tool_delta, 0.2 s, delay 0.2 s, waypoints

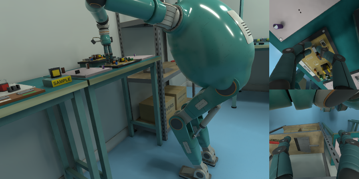R 369 -86 1343, 0 100 1, -62 1 -79, 126, tips 0 -75 146, 12 74 147, -12 74 147. L -172 105 1009, -1 100 1, -33 -1 94, 12, tips 0 14 145, 12 -14 146, -12 -15 146. Base. Camera 949, -4 29 96, 99 12 0

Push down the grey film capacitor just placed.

R499501499499501500500 L496490488500500500499t500500500i500500500m500500500 B500500500
